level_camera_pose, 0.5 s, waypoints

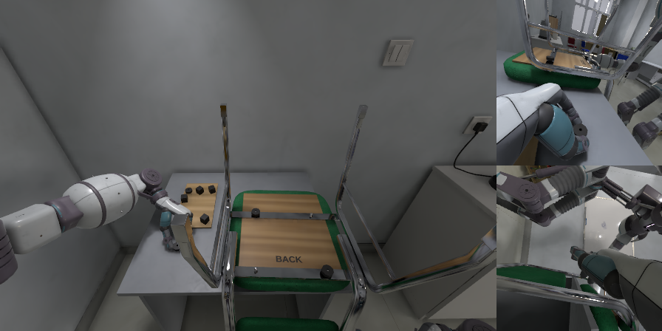R 320 705 214, -69 37 62, -72 -33 -61, 0, tips 83 118 98, 33 101 130, 7 105 137. L -246 641 431, 6 71 -70, -100 1 -7, 12, tips 23 -36 153, 23 -81 155, 9 -56 78. Base. Head 0 35. Camera 1401, 0 58 81, 100 0 0
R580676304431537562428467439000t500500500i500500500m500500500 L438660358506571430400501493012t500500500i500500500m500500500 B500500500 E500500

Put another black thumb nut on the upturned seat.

Rt501500500 L439660358506571430400501493000t500499500i500501500
